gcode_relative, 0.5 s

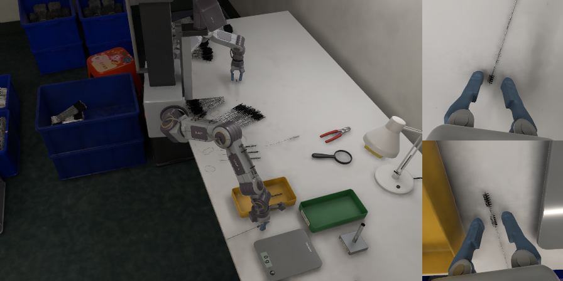R 358 -523 721, 8 3 -100, 34 -94 0, 28. L 400 450 722, -2 -8 -100, -99 12 1, 28. Base. Camera 73 -1341 2058, 7 70 -72, 100 -9 1

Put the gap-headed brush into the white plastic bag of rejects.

T1 G91 G1 X-0.1 Y-2.7 Z-7.6 A0.0 B0.0 C1.5 S28.0
T2 G91 G1 X3.6 Y-0.2 Z-8.6 A0.0 B-0.5 C-2.0 S28.0
